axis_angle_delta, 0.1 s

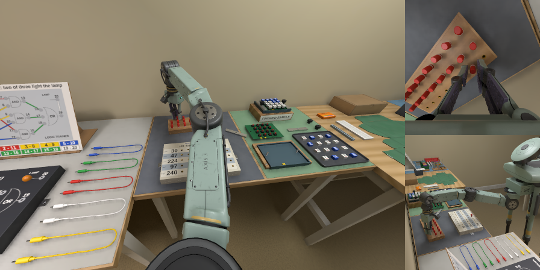R 907 36 55, 0 0 -100, 66 76 0, 19. Base. Head -8 40. Camera 240 -12 460, 76 -11 -64, -14 -99 0

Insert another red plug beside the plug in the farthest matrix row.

position: 0.0 0.0 -0.5; rotation: 0.66 -0.54 -0.52 0.1; gripper: 0.0
